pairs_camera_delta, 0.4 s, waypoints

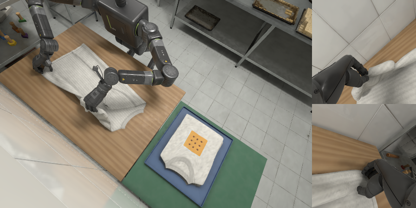R -730 -219 1033, -14 42 90, -95 20 -24, 40, tips 15 18 124, 21 73 126, 4 74 125, -12 74 122, -27 75 109. L -348 13 853, -27 54 80, 66 -50 56, 0, tips 16 -38 125, 23 -51 126, 6 -50 125, -13 -47 122, -28 -49 110. Base. Camera 945, 11 -41 -91

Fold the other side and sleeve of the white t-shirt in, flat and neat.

R: position x=+5 y=-1 z=+4 rotation rx=+0.0 ry=-0.2 rz=+0.1 grip=-13 thumb thumb_x=+0 thumb_y=+7 thumb_z=+0 index index_x=+0 index_y=-9 index_z=+0 middle middle_x=+0 middle_y=-6 middle_z=+0 ring ring_x=+0 ring_y=-8 ring_z=+0 little little_x=+0 little_y=-8 little_z=+0 | L: position x=+0 y=+0 z=+0 rotation rx=+0.6 ry=+0.0 rz=-0.4 thumb thumb_x=+3 thumb_y=-34 thumb_z=-17 index index_x=-5 index_y=+22 index_z=-10 middle middle_x=-1 middle_y=+9 middle_z=-5 ring ring_x=+0 ring_y=+0 ring_z=+0 little little_x=+0 little_y=+0 little_z=+0 | base forward=+0 left=+0 turn_left=+0.0
